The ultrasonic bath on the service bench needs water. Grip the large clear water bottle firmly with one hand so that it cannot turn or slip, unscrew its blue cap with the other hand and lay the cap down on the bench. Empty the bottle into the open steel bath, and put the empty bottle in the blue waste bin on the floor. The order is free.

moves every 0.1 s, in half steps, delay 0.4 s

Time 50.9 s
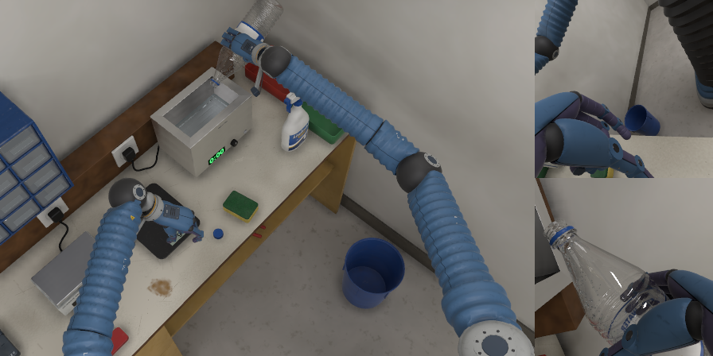C560 R486804538497579561418464544085t515496645i522600640m506591643r490597638e603797424 L447825391500600500400500501033t515493644i515425643m506465579r491468570e421767273

R541460484498506508500
R553452480495508509500
R562446471493510512500
R573436465491512516500
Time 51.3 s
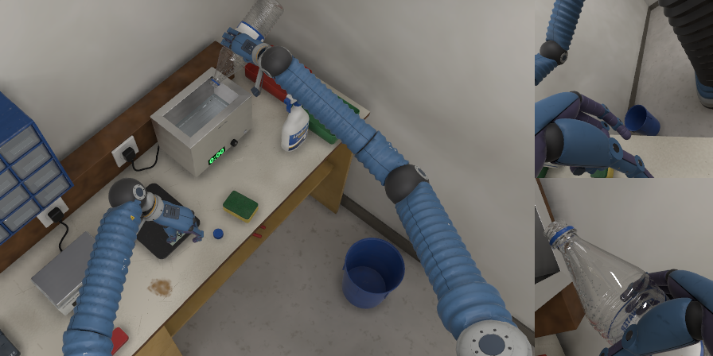C560 R486804537497580560418464544085t515496645i522600640m506591643r490597638e598806421 L447825392500600500400500501033t515493644i515425643m506465579r491468570e421767273

R580438460489512515500
R585438456488514516500
R589444452487514518500
R591452449486516520500
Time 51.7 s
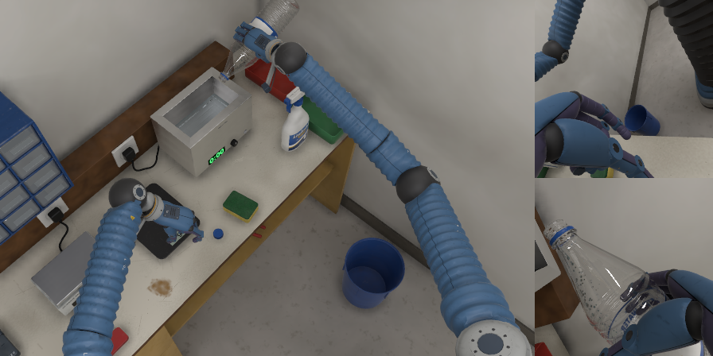C560 R497796534495581558423460550085t515496645i522600640m506591643r490597638e607807421 L447825391500600500400500501033t515493644i515425643m506465579r491468570e421767273

R593464445486516520500
R594476441486516520500
R593490438485516522500
R592502435485518522500
